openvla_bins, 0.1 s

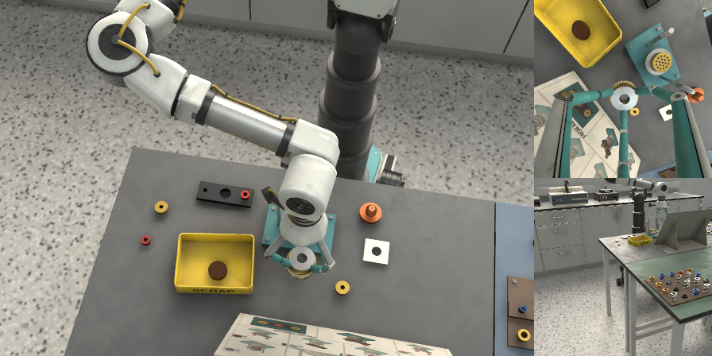R 67 159 1264, 1 50 87, 94 -30 16, 45, tips 0 -26 198, 26 16 199, -24 16 199. Base. Camera 2065, -1 -49 -87

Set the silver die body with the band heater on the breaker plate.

128 116 133 128 128 128 44 128 128 128 128 128 128 128 128 128 128 128 128
